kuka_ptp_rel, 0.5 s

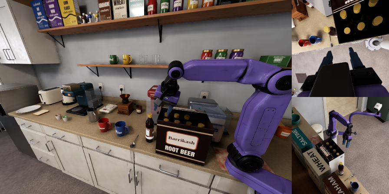R joints -16 -34 -2 93 -23 79 102, 401 232 339, 41 -11 -91, -71 -66 -24, 54. Camera 63 497 566, 83 -43 -36, -46 -89 0

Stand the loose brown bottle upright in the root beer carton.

PTP_REL {A1 2.05, A2 6.25, A3 16.43, A4 -15.51, A5 -6.76, A6 1.16, A7 -14.60}
GRIP(51.0)
